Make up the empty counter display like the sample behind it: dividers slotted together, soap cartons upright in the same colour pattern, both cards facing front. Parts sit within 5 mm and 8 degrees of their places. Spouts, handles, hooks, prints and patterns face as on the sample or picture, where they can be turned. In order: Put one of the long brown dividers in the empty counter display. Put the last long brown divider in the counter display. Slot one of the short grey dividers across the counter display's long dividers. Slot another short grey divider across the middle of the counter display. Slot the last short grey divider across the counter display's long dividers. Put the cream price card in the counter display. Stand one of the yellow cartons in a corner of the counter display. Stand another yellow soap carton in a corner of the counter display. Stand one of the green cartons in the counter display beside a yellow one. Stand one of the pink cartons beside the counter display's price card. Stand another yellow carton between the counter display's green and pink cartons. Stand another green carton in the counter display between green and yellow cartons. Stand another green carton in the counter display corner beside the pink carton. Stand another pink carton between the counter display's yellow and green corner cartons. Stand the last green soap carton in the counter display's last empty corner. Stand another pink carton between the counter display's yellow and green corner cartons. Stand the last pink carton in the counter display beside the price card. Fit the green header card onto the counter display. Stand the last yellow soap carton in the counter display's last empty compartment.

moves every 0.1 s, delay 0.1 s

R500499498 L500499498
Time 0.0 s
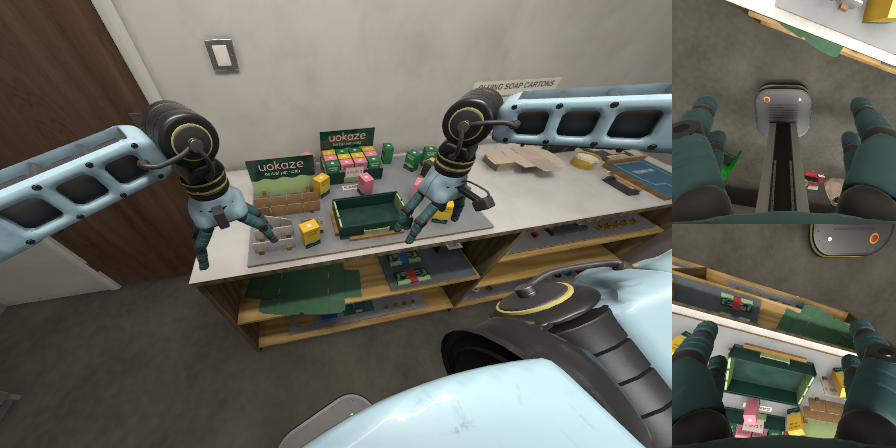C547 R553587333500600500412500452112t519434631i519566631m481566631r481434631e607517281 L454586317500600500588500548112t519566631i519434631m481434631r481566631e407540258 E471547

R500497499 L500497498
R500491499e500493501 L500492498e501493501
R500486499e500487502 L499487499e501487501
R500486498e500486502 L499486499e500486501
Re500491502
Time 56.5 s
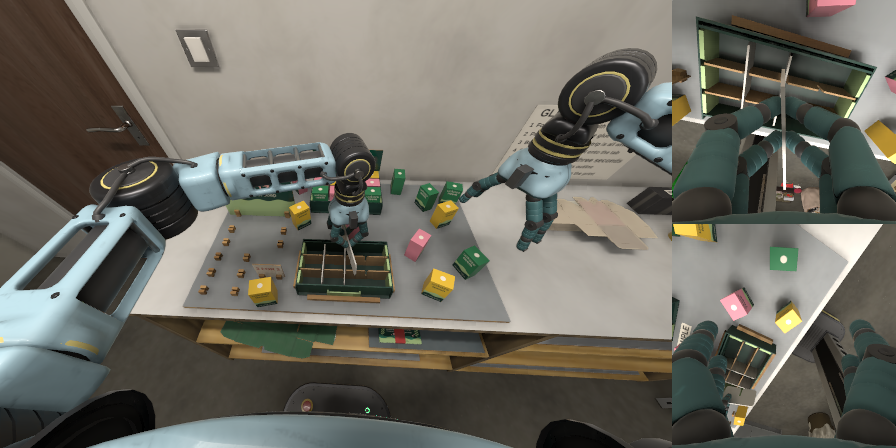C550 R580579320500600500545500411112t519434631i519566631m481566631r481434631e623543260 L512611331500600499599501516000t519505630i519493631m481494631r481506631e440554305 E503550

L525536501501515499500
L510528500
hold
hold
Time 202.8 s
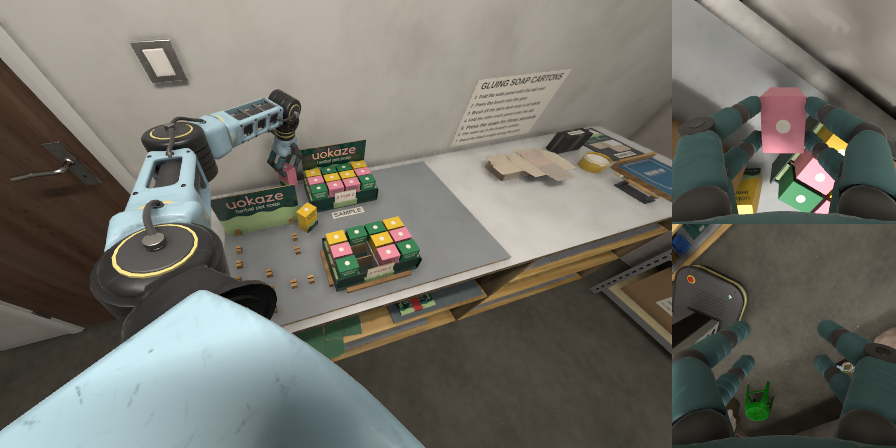C550 R633593226500600500596500471058t519463631i519537631m481538631r481463631e607551155 L459615412483597515566500575034t519524631i519474631m481474631r481525631e435556335 E543550

L503431494500525500500
L506434490500525500500
L512441482500525500500
L518449473500525500500
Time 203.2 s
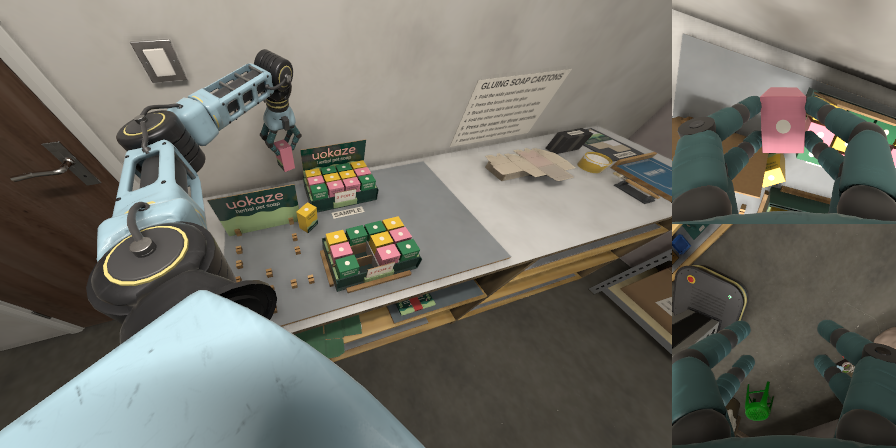C550 R634593226500600500596500471058t519463631i519537631m481538631r481463631e607551155 L460593410488597519584500554034t519524631i519474631m481474631r481525631e430551333 E543550

L525461464500526500500
L530472458500526501500
L533483454500526500500
L535492452499525500500
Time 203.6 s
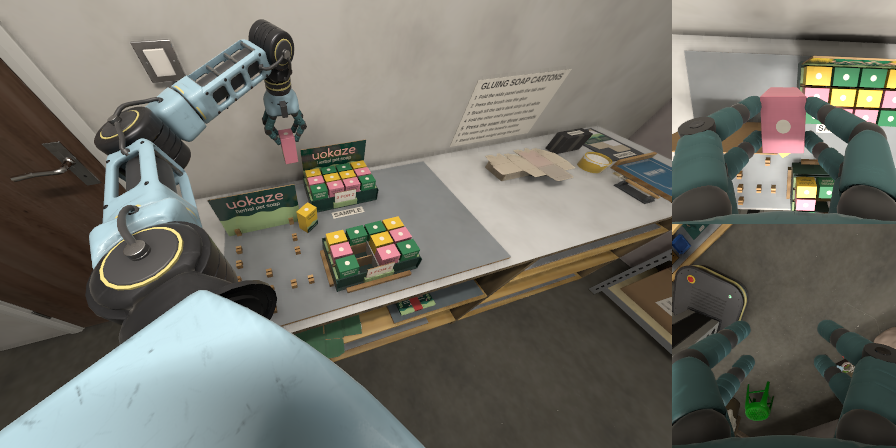C550 R634593226500600500596500471058t519463631i519537631m481538631r481463631e607551156 L468581400493597523596500528034t519524631i519474631m481474631r481525631e426549331 E543550

L535497452499525500500
L535499452499525500500
L535500452499526500500
L535500452499526499500
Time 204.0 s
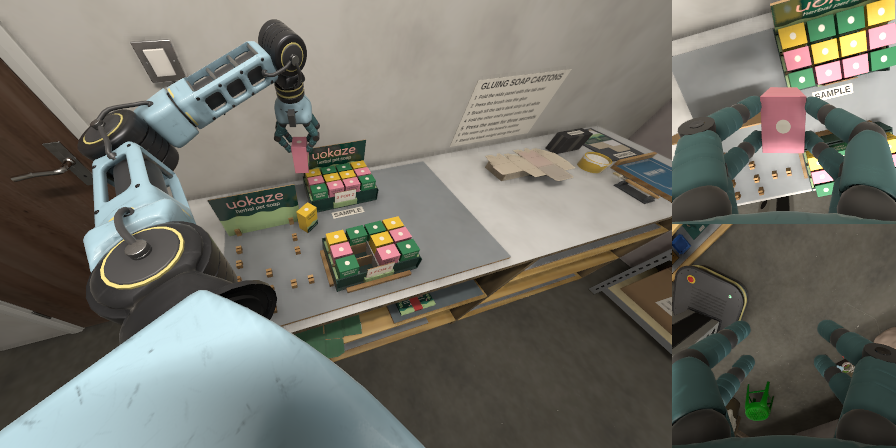C550 R634593226500600500596500471058t519463631i519537631m481538631r481463631e607551156 L479579385499597524600501500034t519524631i519474631m481474631r481525631e422549328 E543550

L535500452499526499500
L535500452498526499500
L535500452498525500500
L535500452499525500500
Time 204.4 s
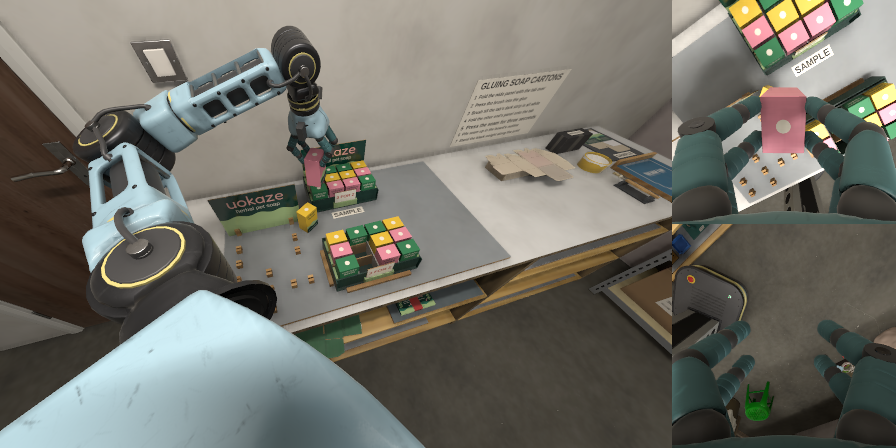C550 R634593226500600500596500471058t519463631i519537631m481538631r481463631e607551156 L491579370506597523596501471034t519524631i519474631m481474631r481525631e420549327 E543550

L536500452499525500500
Re500501501 L536500452499526499500e513496509
L536500451499526499500e516496510
Re501499500 L536500451499526499500e519496511
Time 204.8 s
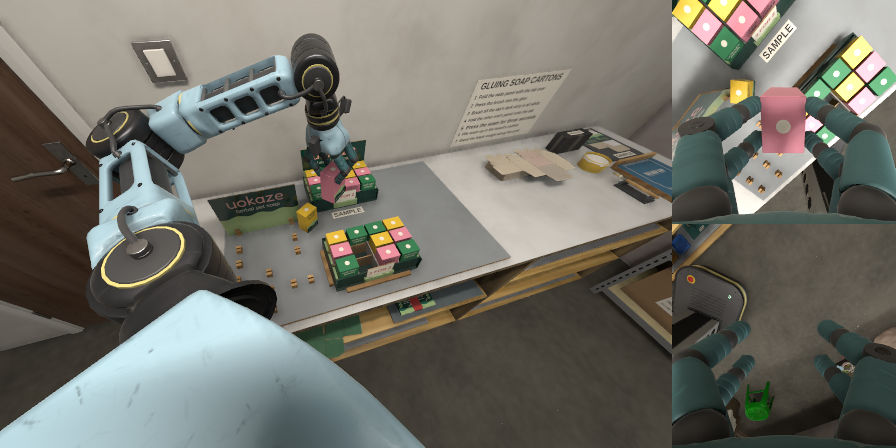C550 R634593227500600500596500471058t519463631i519537631m481538631r481463631e607552156 L502580355512597520584501445034t519524631i519474631m481474631r481525631e423549329 E543550

L537502449499526500500e524497514
L537506449499526500500e528497515
L536515451499526500500
L534526454499525500500
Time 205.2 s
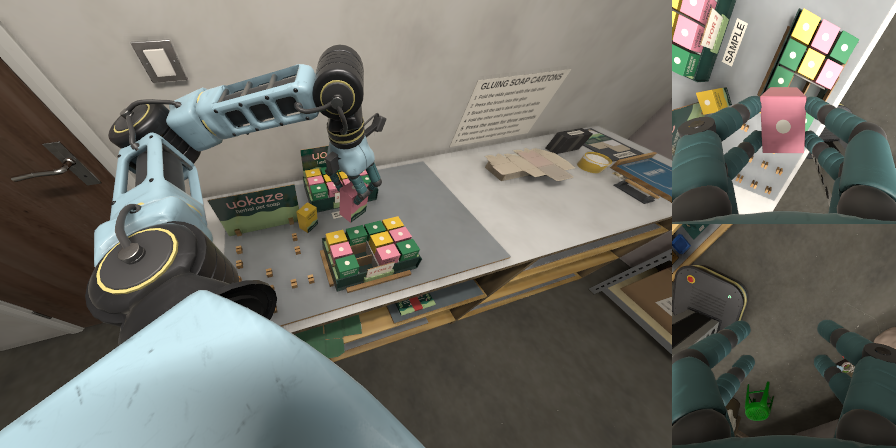C550 R634593226500600500596500471058t519463631i519537631m481538631r481463631e607551156 L514580340517597516565501424034t519524631i519474631m481474631r481525631e430547333 E543550

L527541463498525500500
L519553472498525499500
L510556483499522499500
L504551491499517499500
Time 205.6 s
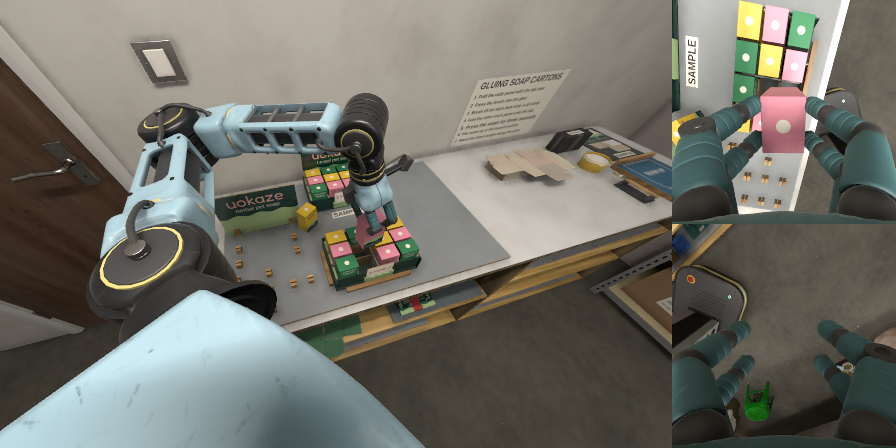C550 R633593227500600500596500471058t519463631i519537631m481538631r481463631e607551156 L523593329520598510541501409034t519524631i519474631m481474631r481525631e437549337 E543550

L501535495499511499500
hold
hold
L499501499
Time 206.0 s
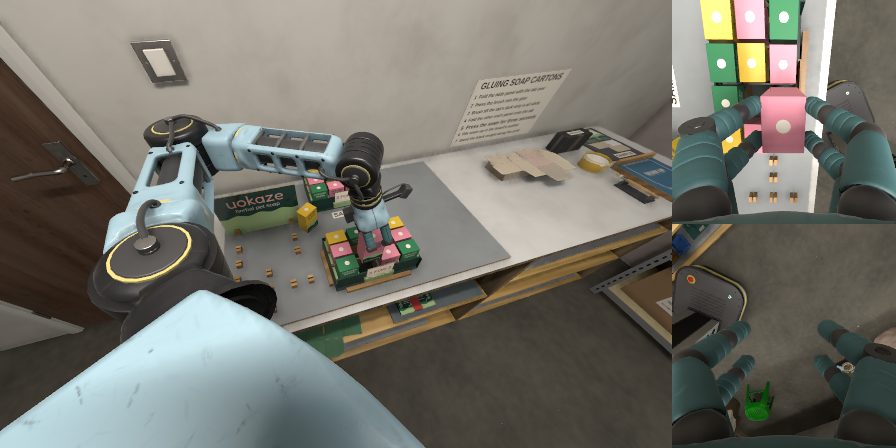C550 R633593226500600500596500471058t519463631i519537631m481538631r481463631e607551156 L524604327522597507529500404034t519524631i519474631m481474631r481525631e437553337 E543550

hold
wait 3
L498499500
hold
hold
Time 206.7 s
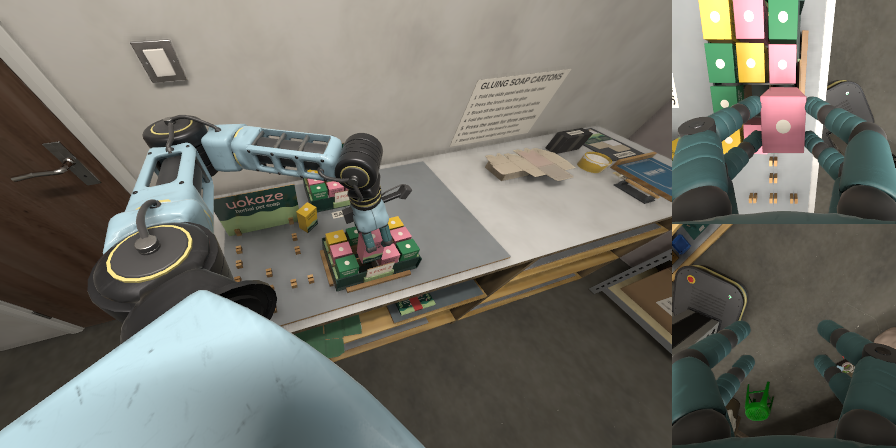C550 R633593226500600500596500471058t519463631i519537631m481538631r481463631e607551156 L524605327522597506529500404034t519524631i519474631m481474631r481525631e436553336 E543550

hold
L498504499
L497510500499500499500
L495516501497501496500
L494520502496501493500
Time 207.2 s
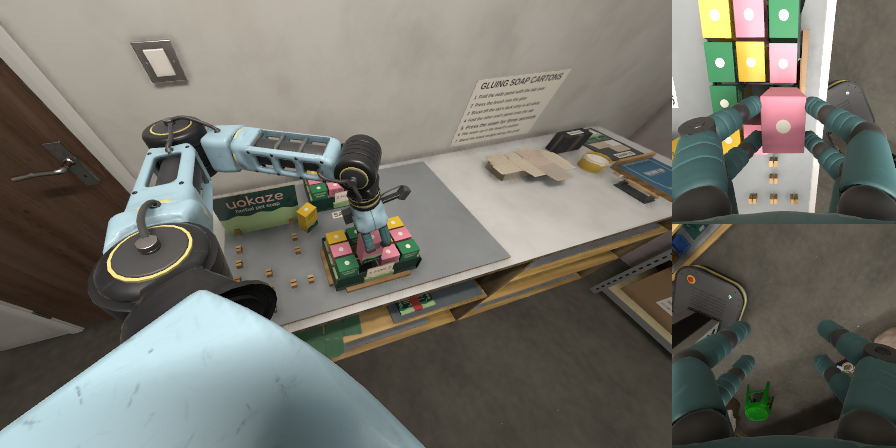C550 R633593226500600500596500471058t519463631i519537631m481538631r481463631e607551156 L523606327522597506529500404034t519524631i519474631m481474631r481525631e436554336 E543550

L493521503495500491500
L493519503495500491500
L495514502
L496509501498500496500
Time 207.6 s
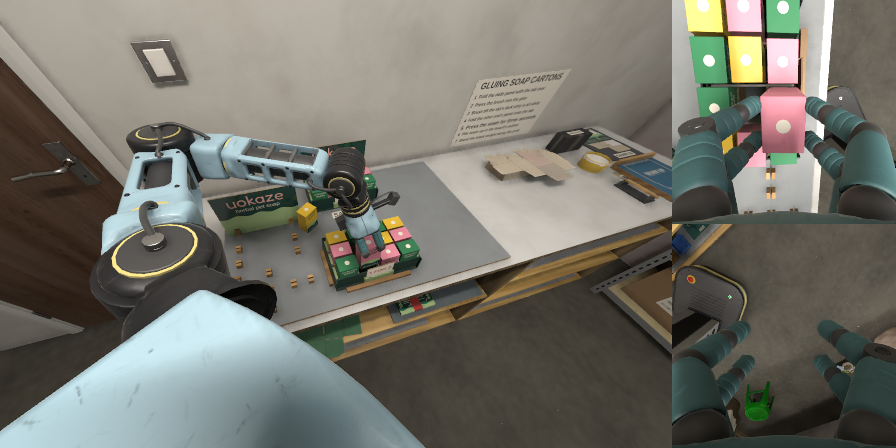C550 R634593226500600500596500471058t519463631i519537631m481538631r481463631e607551156 L522613328530595501528492404034t519524631i519474631m481474631r481525631e429555333 E543550

L496505501
L495504501500500500500
L498505500502500503500
L502508497503500506500
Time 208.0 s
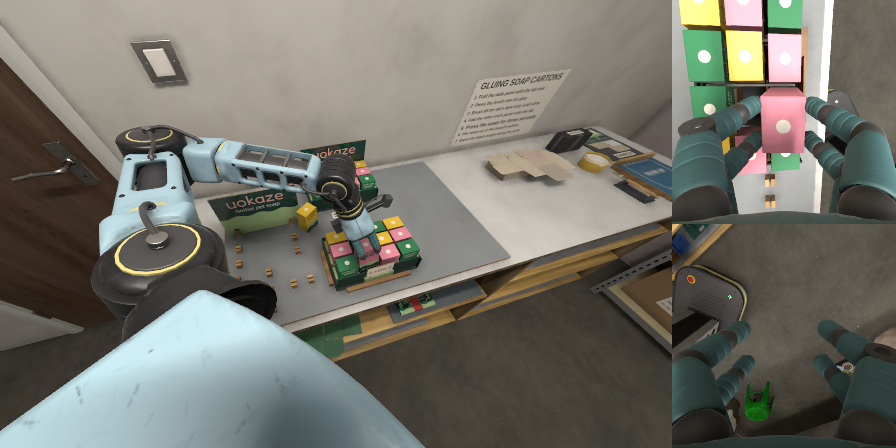C550 R634593227500600500596500471058t519463631i519537631m481538631r481463631e607551156 L521616328533594499528489405034t519524631i519474631m481474631r481525631e427555331 E543550

L506512495505500508500
L507516494506500509500
L506518495505500508500t500490498i501517495m501517495
L504518496504500506500e520504509
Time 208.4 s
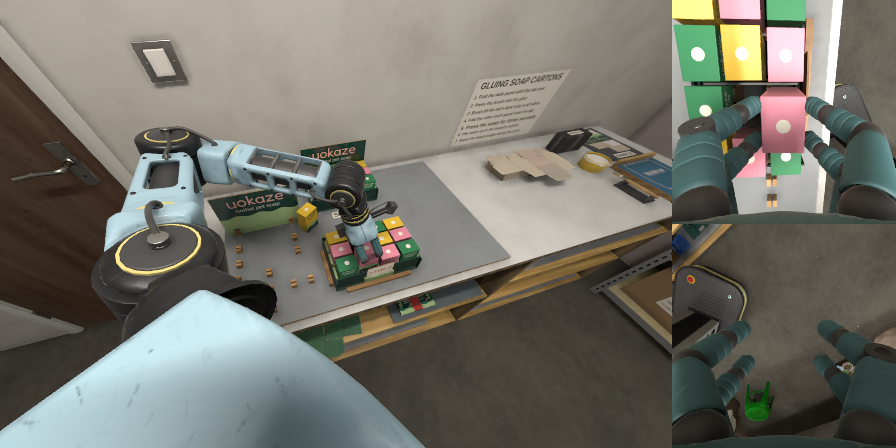C550 R634593227500600500596500471058t519463631i519537631m481538631r481463631e607552156 L522619328526597503528496404034t519524631i519474631m481474631r481525631e432557334 E543550

Re500498500 L502517497e513505505
L500516498e507504502
L499513499e503503501
L499509500e502501501
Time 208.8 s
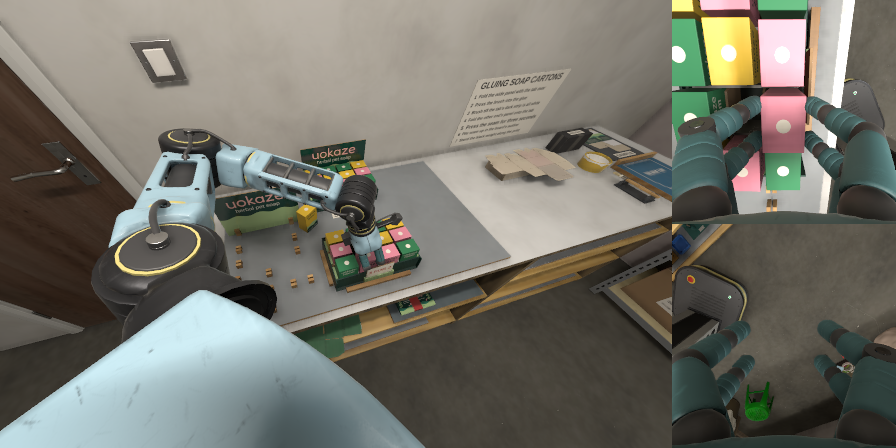C550 R633593226500600500596500471058t519463631i519537631m481538631r481463631e607551156 L523625327520598507528501404034t519524631i519474631m481475631r481525631e438559337 E543550

L499505500e501502500
hold
hold
hold
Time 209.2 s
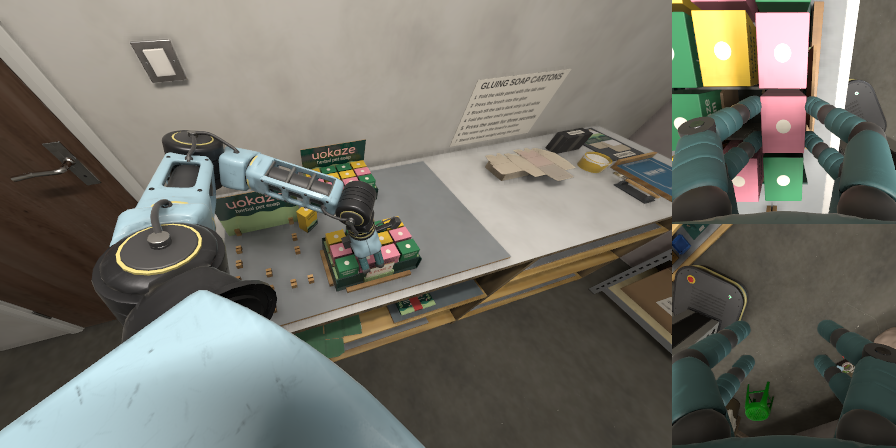C550 R633593226500600500596500471058t519463631i519537631m481538631r481463631e607551156 L523628327520598507529501404034t519524631i519474631m481475631r481525631e438560337 E543550

hold
Lt500493498i501513496m501513496r501488497
Lt500497499i500504499m500504499r500496499
Lt500501500i500499500m500499500r500501500
Lt500503500i500497500m500497500r500503500
Lt500505500i500495500m500495500r500505500
Lt500506500m500495500r500506500
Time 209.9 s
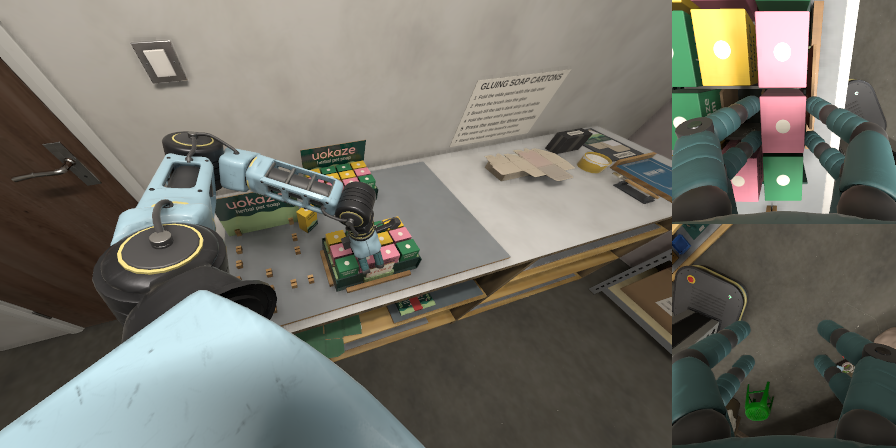C550 R634593227500600500596500471058t519463631i519537631m481538631r481463631e607551156 L523628327520598507529501404039t519527631i519472631m481472631r481527631e438560337 E543550

Lt500504500m500497500r500504500
Li500499500m500499500r500502500
hold
L499498500
L499496500
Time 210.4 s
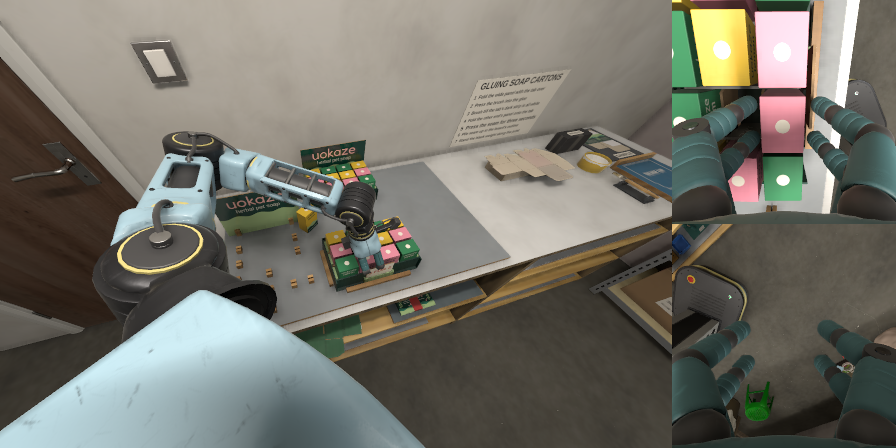C550 R634593227500600500596500471058t519463631i519537631m481538631r481463631e607551156 L523628327520598507529501404046t519531631i519469631m481469631r481531631e438560337 E543550

L499491499
L499486499
L499481499
L499478500
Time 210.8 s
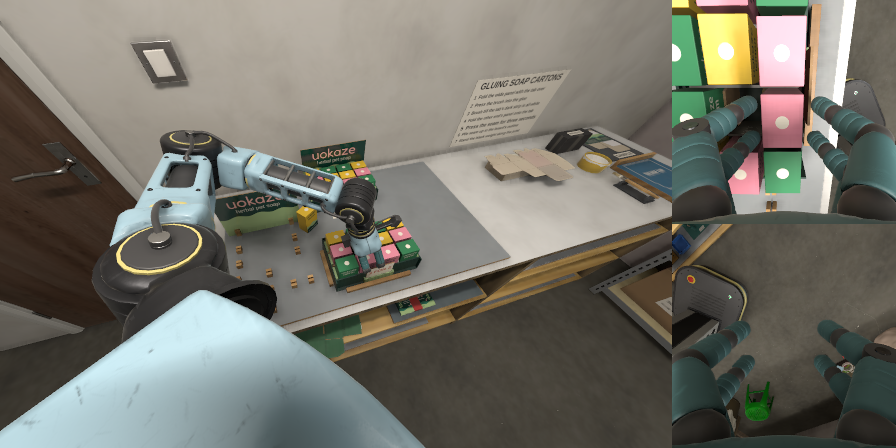C550 R634593227500600500596500471058t519463631i519537631m481538631r481463631e607551156 L523625327521598507528501404046t519531631i519469631m481469631r481531631e438559336 E543550

L499483500
hold
hold
hold
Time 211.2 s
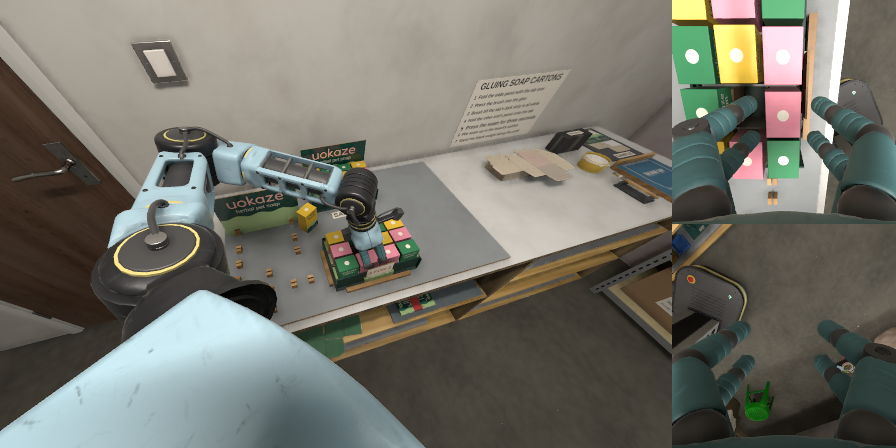C550 R634593227500600500596500471058t519463631i519537631m481538631r481463631e607551156 L523620327520598507529501404046t519531631i519469631m481469631r481531631e437558336 E543550

hold
L499485500t500489500i500511500m500511500r500489500
L497469501500500501500t500497499i500505499m500505499r500495499
L492452506499500502500t500497500i500504500m500504500r500496500
L484444512499500504500t500496500i500505500m500505500r500495500
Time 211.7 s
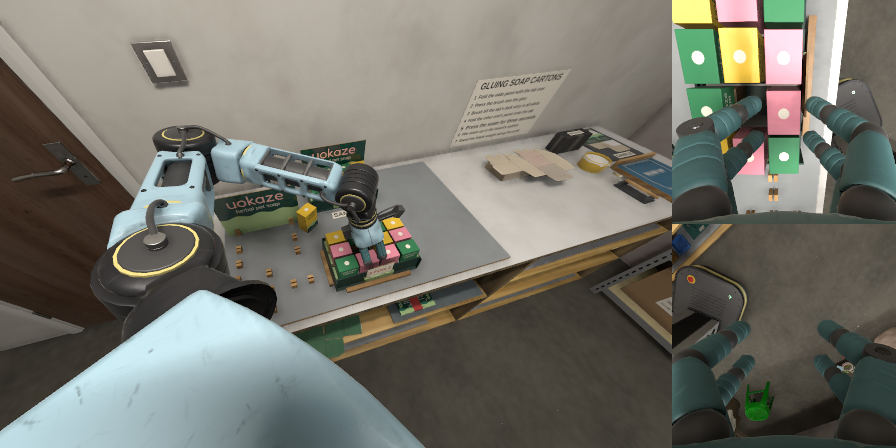C550 R633593227500600500596500471058t519463631i519537631m481538631r481463631e607551156 L523617327520598507529501404034t519525631i519474631m481474631r481525631e437557336 E543550

L473447521498500504500t500496500m500504500r500496500
L463456529498500505500t500496500i500505500m500504500r500495500
L453470537498500505500m500503500
L448482542498500505500t500494499i500509498m500509498r500491498
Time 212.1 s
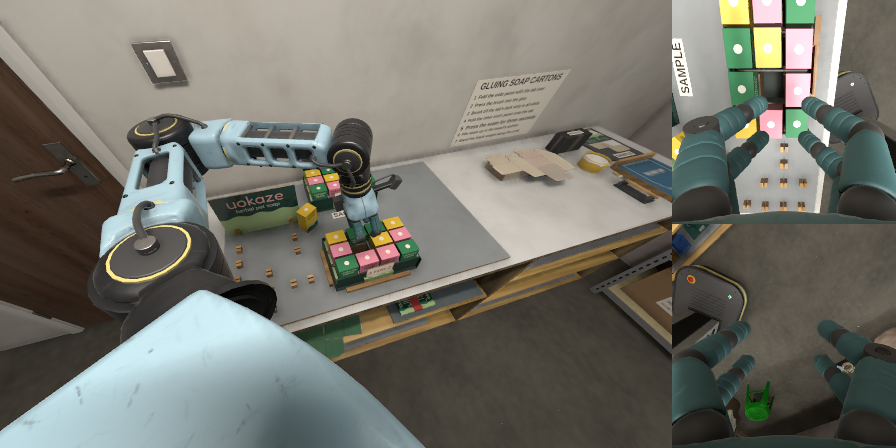C550 R633593227500600500596501471058t519463631i519537631m481538631r481463631e607551156 L516600333516598505529500404027t519522631i519479631m481478631r481522631e431552334 E543550

L445492544499500505500t500499500i500503499m500503499r500497499
L444497545499500506500t500495499i500509498m500508498r500492498
L444499545499500506500t500501501i500496501m500497501r500504501
L444500545499500506500i500496501r500504501
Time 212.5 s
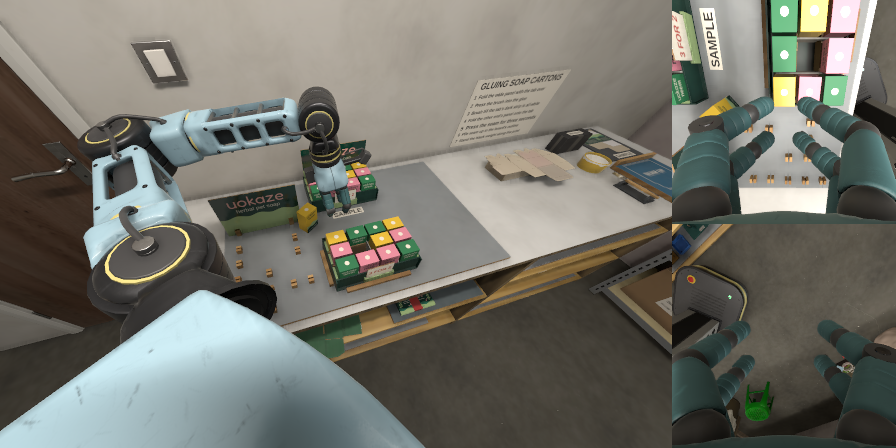C550 R634593227500600500596500471058t519463631i519537631m481538631r481463631e607551156 L500596346511599503528500404019t519519630i519484630m481484630r481516630e420550327 E543550

L443500545499500506500
L443500545499500505500
L443500545499500505500
L445501544499500505500e494502495
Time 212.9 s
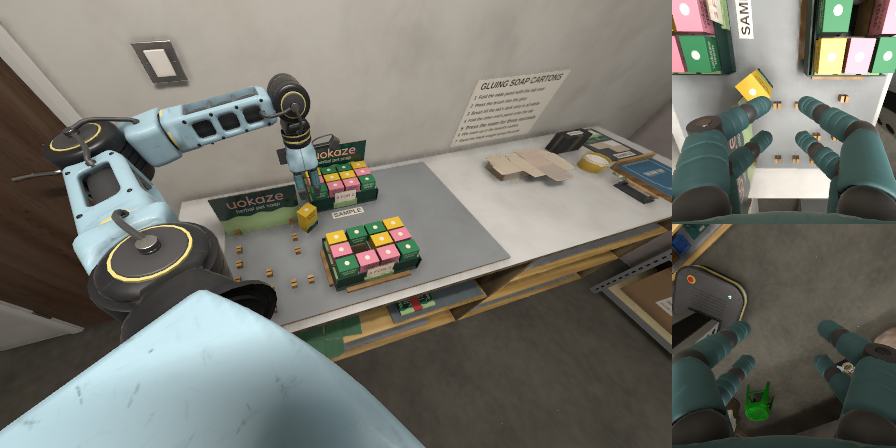C550 R634593227500600500596500471058t519463631i519537631m481538631r481463631e607551156 L482596361506600501528500404022t519520631i519481631m481481631r481519631e414549321 E543550

L453506537500500505500e497503498
L463511529500500504500e498503499
L476510517e499501500
Le500500500
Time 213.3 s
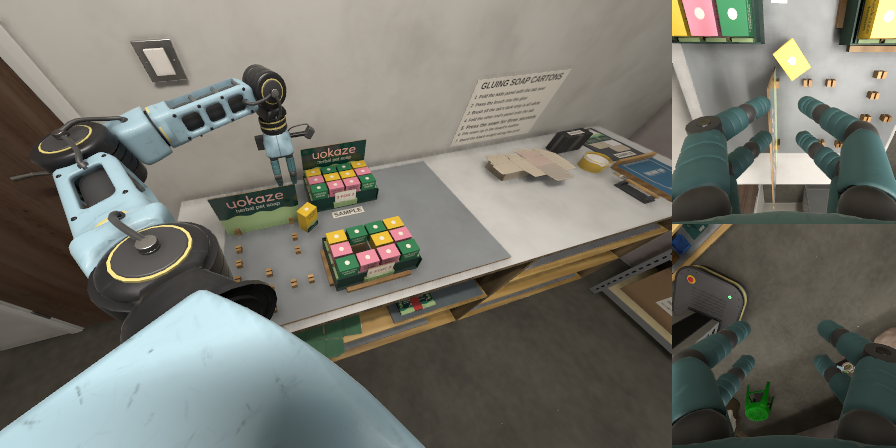C550 R634592227500600500596500471058t519463631i519537631m481538631r481463631e607551156 L467597373502600500528499404023t519520631i519481631m481480631r481520631e412549320 E543550

hold
hold
hold
hold
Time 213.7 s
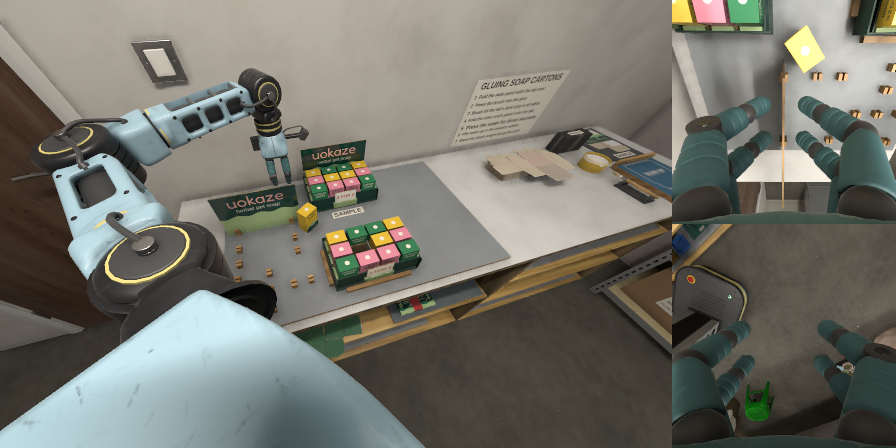C550 R634593227500600500596500471058t519463631i519537631m481538631r481463631e607551156 L464599376500600500528500404023t519520631i519481631m481480631r481520631e412549319 E543550

hold
L500509500t500495500i500504500m500504500r500496500
L500519500
L500525500500500501500t500495500i500504500m500504500
L500526499t500495500i500504500m500504500r500496500
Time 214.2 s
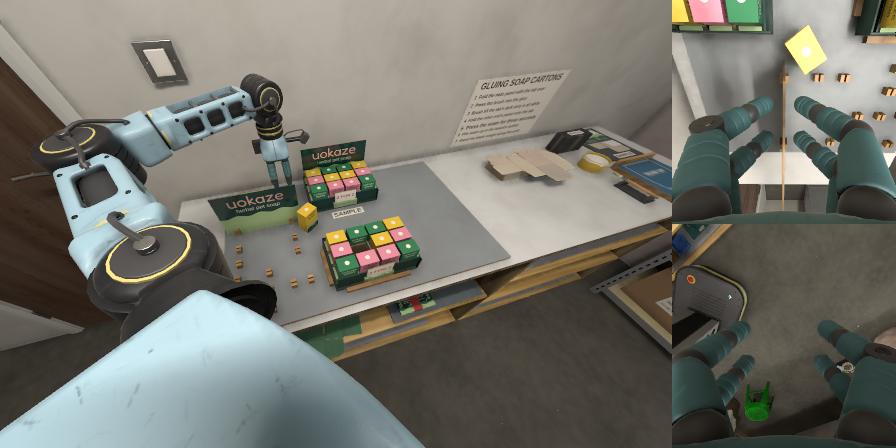C550 R634593227500600500596500471058t519463631i519537631m481538631r481463631e607551156 L464602376500600500528500404016t519516631i519483631m481483631r481517631e412549320 E543550

L499521499t500495500i500504500m500504500r500496500
L499516499t500495500i500504500m500504500r500496500
L499509499t500495500i500504500m500504500r500496500
Lt500495500i500504500m500504500r500496500
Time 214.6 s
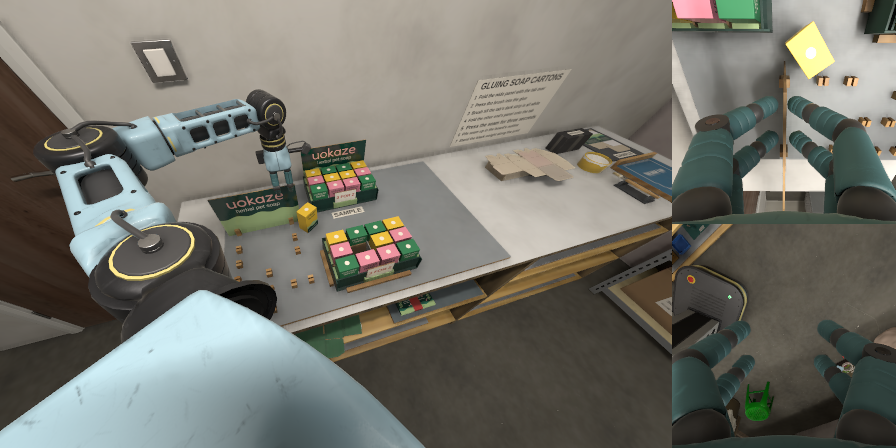C550 R634593227500600500596500471058t519463631i519537631m481538631r481463631e607551156 L464609376499600500528500404006t519510631i519488631m481488631r481513631e412550320 E543550

Lt500495499i500504500m500504500r500496500
Lt500496499i500504500m500504500r500496500
L500498499t500500499i500499500m500499500r500496500
L500496499i500499500m500499500r500496501
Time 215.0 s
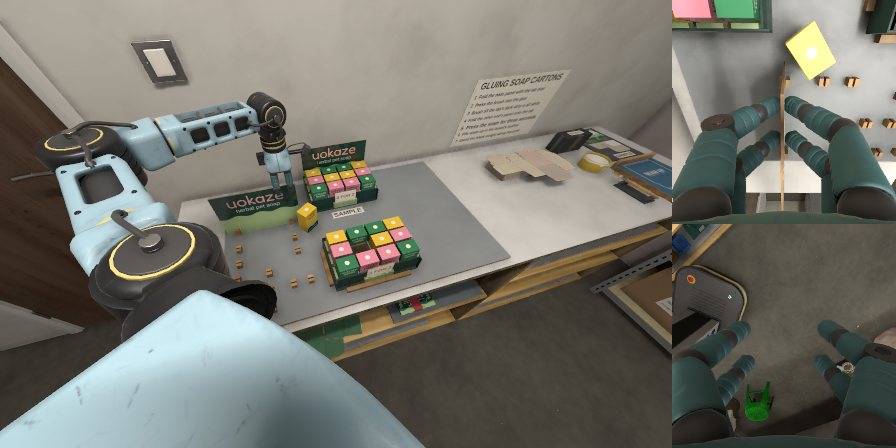C550 R634593227500600500596500471058t519463631i519537631m481538631r481463631e607551156 L464610376499600500528500404000t519507631i519490631m481490631r481508631e412550320 E543550

L500486499t500496499i500506498m500506498r500496499
L500474499t500488495i500518492m500518492r500485492
L500458499t500482491i500528484m500528484r500476484
L500446499t500480488i500530481m500530481r500472480
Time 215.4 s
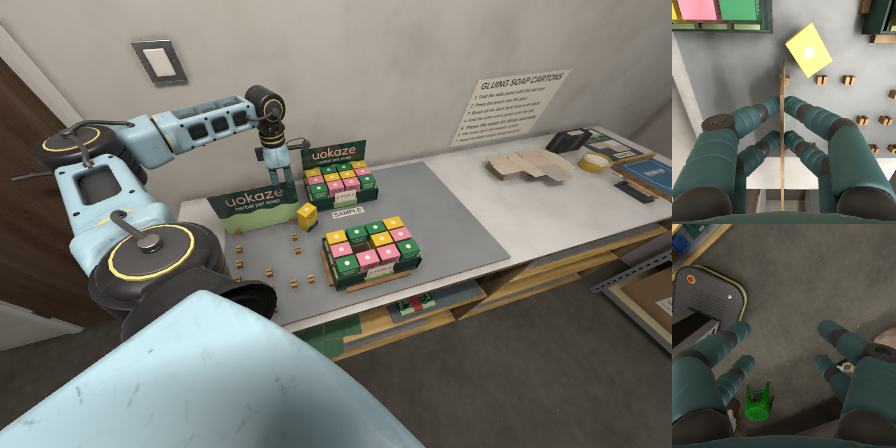C550 R634593227500600500596500471058t519463631i519537631m481538631r481463631e607551156 L464605376499600500528500404000t519505631i519491631m481492631r481506631e412550320 E543550

L505438498r500473481
L513439497
L532455494r500474482
L549473492
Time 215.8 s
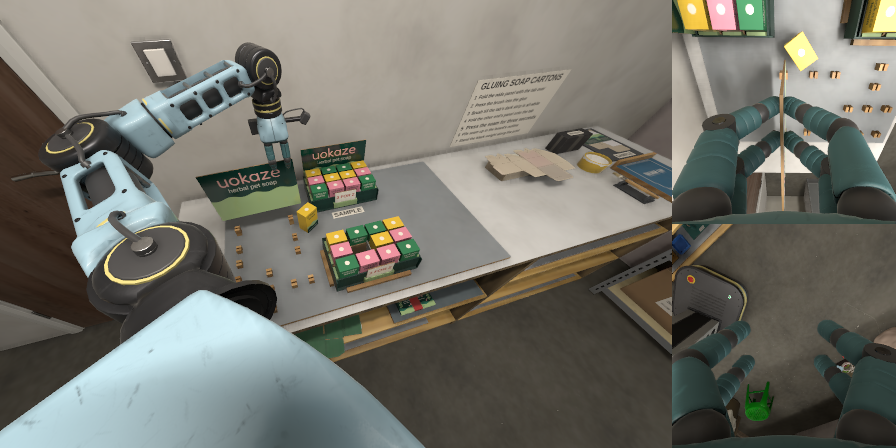C550 R634593227500600500596500471058t519463631i519537631m481538631r481463631e607551156 L466586376500600500528501404000t519504630i519492631m481492631r481505630e414549321 E543550

L563488490
Re500501500 L568496489e540498528
L569499488
L569499488500499499500
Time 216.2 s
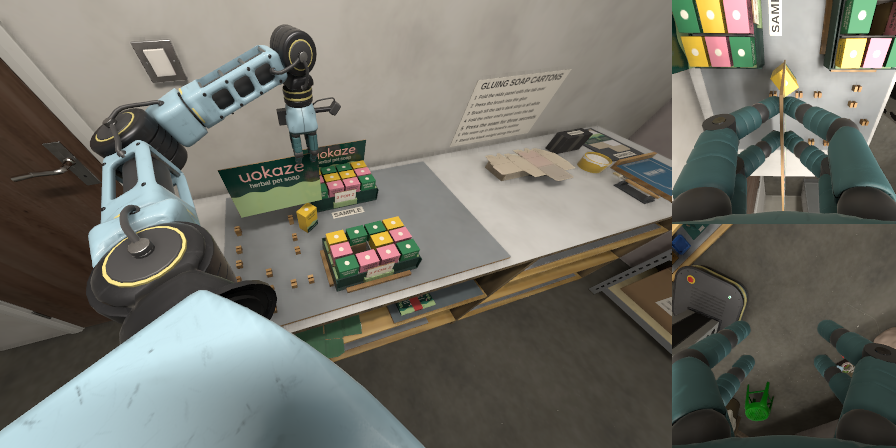C550 R634593227500600500596500471058t519463631i519537631m481538631r481463631e607551156 L486582373499600500528500404000t519504630i519492631m481492631r481505630e424549330 E543550

L569499488
L569500488
L569500488
L569500489
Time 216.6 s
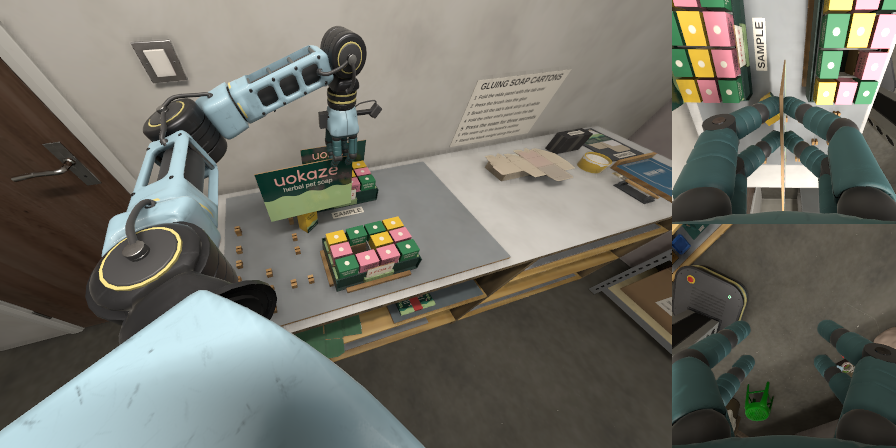C550 R634593226500600500596500471058t519463631i519537631m481538631r481463631e607551156 L508582369499600500529500404000t519504630i519492631m481492631r481505630e440548338 E543550

L569499489
L568500489
L564506489
L557513490
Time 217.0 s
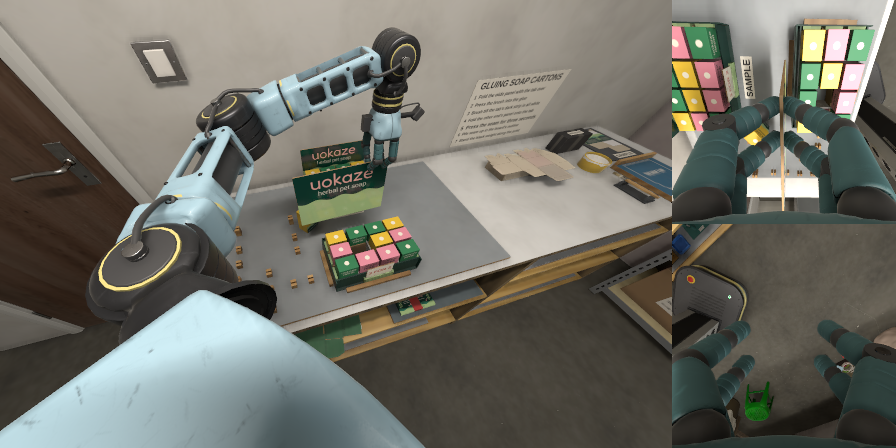C550 R633593226500600500596500471058t519463631i519537631m481538631r481463631e607551156 L530582366499600500529500404000t519504630i519492631m481492631r481505630e459548341 E543550

L539525493e532504497
Re502500501 L520532496
L505527499
hold
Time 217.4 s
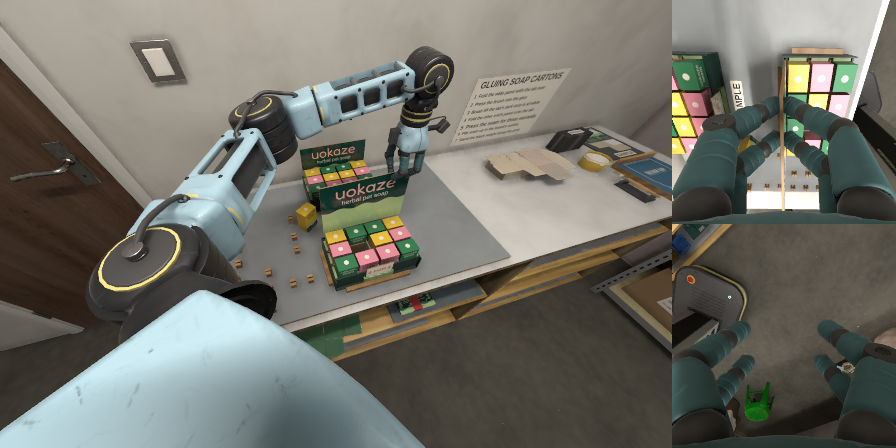C550 R633593226500600500596500471058t519463631i519537631m481538631r481463631e606551156 L543589364499600500529500404000t519504630i519492631m481492631r481505630e471548341 E543550

L498506500
hold
hold
hold
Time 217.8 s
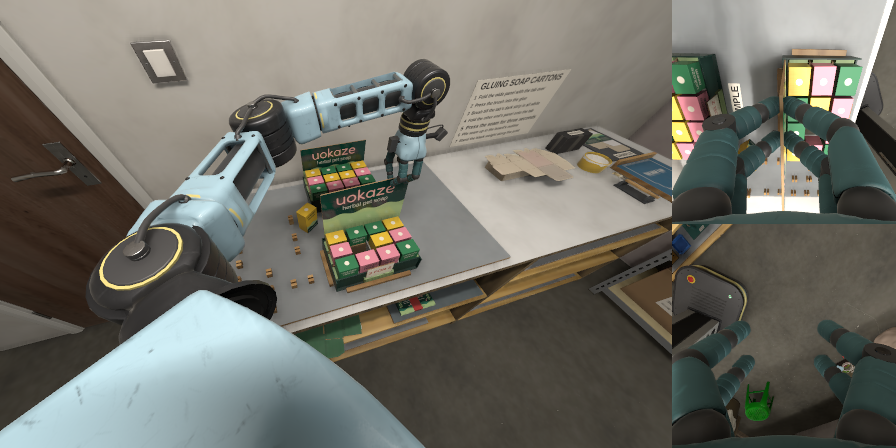C550 R633593226500600500596500471058t519463631i519537631m481538631r481463631e607551155 L543592364500600500529500404000t519504630i519492631m481492631r481505630e471549341 E543550

L502503500500500503500
L505506500499500507500
L507508499499501509500
L506507499500501508500
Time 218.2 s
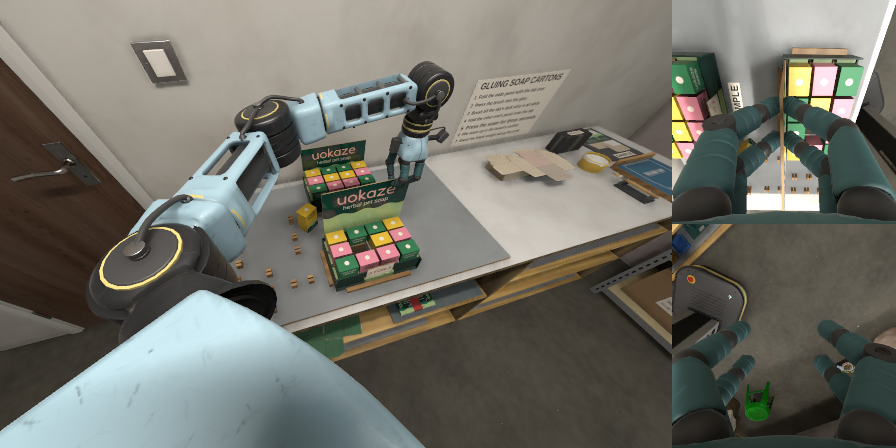C550 R633593226500600500596500471058t519463631i519537631m481538631r481463631e607551155 L544594364496600499529501404000t519504630i519492631m481492631r481505630e473549341 E543550

hold
Lr500475483
hold
hold
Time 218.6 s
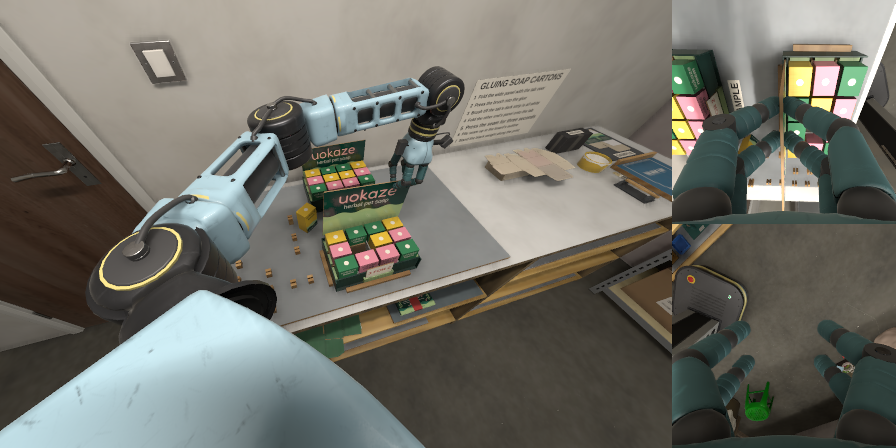C550 R633593226500600500596500471058t519463631i519537631m481538631r481463631e606551155 L545595364490599500528503404000t519504630i519492631m481492631r481505630e478549340 E543550

hold
hold
L499503499
L498505499
L498507499
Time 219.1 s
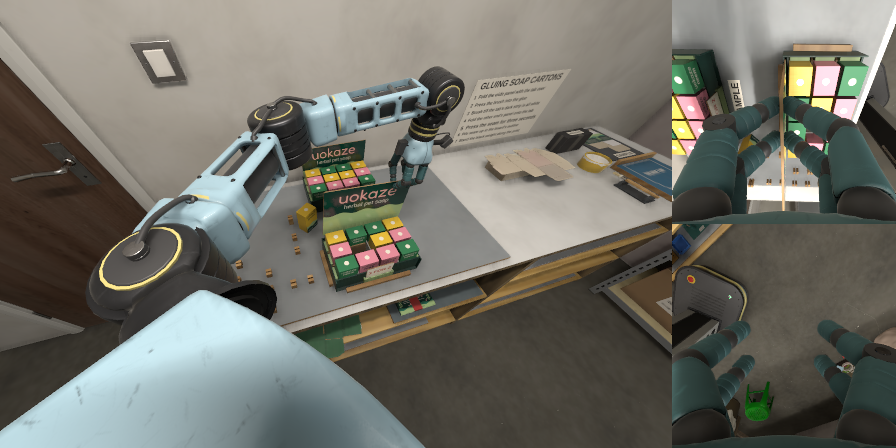C550 R633593226500600500596500471058t519463631i519537631m481538631r481463631e606551155 L545595364490600500528503404000t519504630i519492631m481492631r481505630e478549340 E543550

L498507499
L499505500
hold
hold
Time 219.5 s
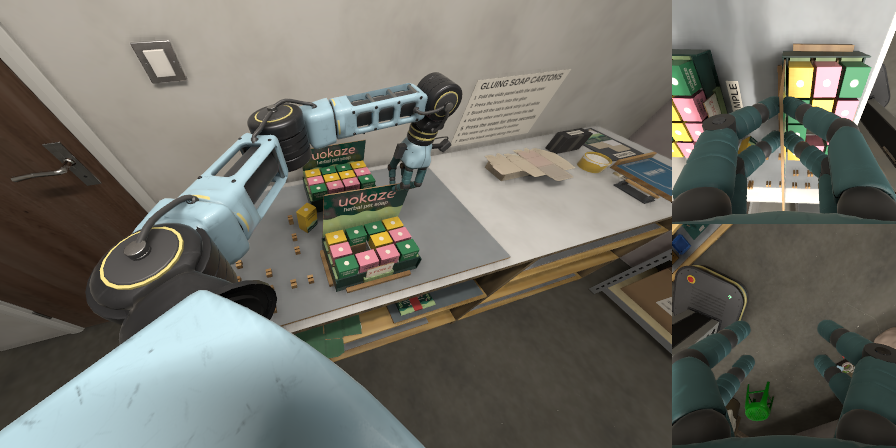C550 R633593226500600500596500471058t519463631i519537631m481538631r481463631e606551155 L545598364490599500528503404000t519504630i519492631m481492631r481505630e478550340 E543550

hold
L501499500499500500500
L503499501499501500500
L502502500500501499500
L498505499501501497500
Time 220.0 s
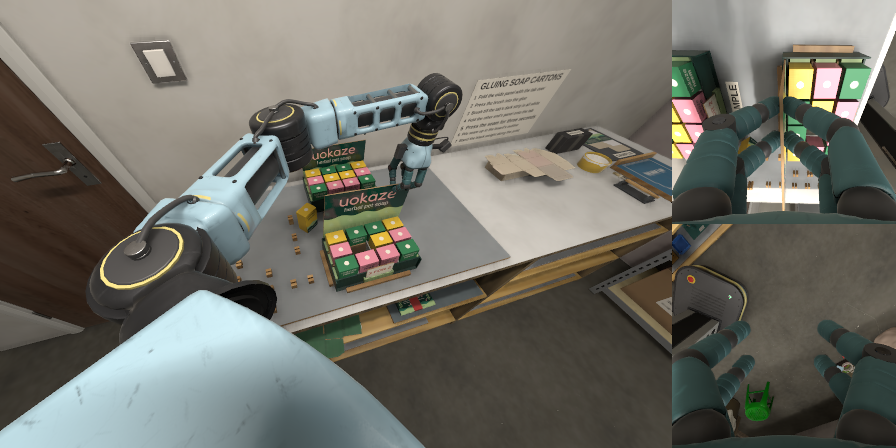C550 R633593226500600500596500471058t519463631i519537631m481538631r481463631e606551155 L546598364490599499528502404000t519504630i519492631m481492631r481505630e479550339 E543550

L493508498501500496500
L490510497501500495500
L491514497501500495500
L492517497501500496500
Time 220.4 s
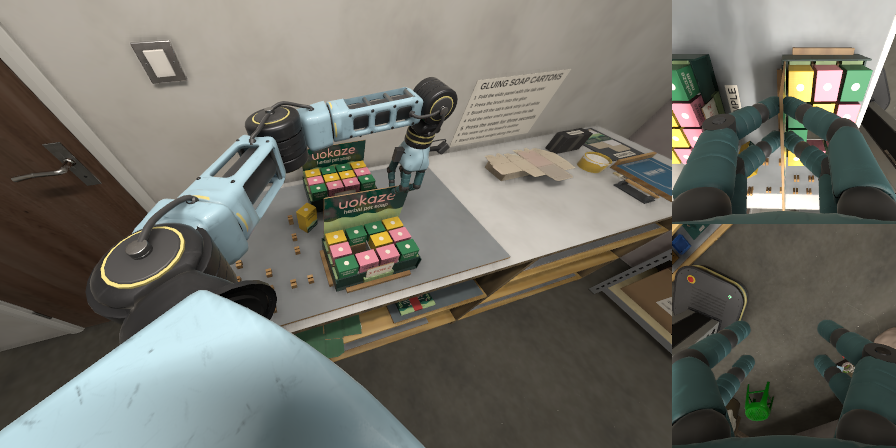C550 R633593226500600500596500471058t519463631i519537631m481538631r481463631e606551156 L545600364493600500527502404000t519504630i519492631m481492631r481505630e476551340 E543550

L494519498
L495520499i500530480r500475484
L497517499
L498513499
